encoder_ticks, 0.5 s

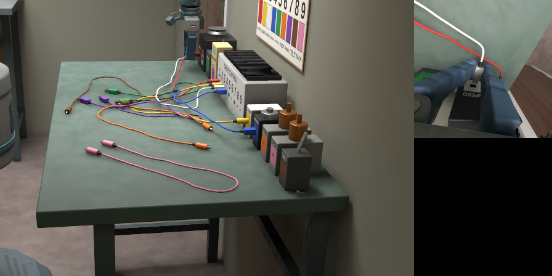R joints -3 59 56 7 62 15, 769 68 46, 5 11 -99, 26 96 12, 15. Torso joints 137. Base. Camera -40 -1741 520, 41 84 -36, 90 -43 4
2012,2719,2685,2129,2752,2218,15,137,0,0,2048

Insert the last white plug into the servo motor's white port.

2025,2732,2663,2161,2763,2184,0,137,0,0,2048
